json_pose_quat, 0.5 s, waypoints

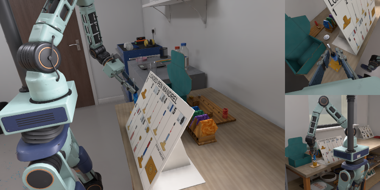R 376 174 157, 52 -52 -68, -71 -71 -1, 27. Base. Camera 237 -737 501, 18 90 -39, 97 -23 -9
{"arm": {"position": [0.376, 0.174, 0.157], "rotation": [0.152, 0.845, -0.353, 0.372], "gripper": 0.027}, "base": [0.000, 0.000, 0.000]}

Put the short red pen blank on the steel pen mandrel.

{"arm": {"position": [0.362, 0.187, 0.166], "rotation": [0.151, 0.845, -0.353, 0.372], "gripper": 0.029}}
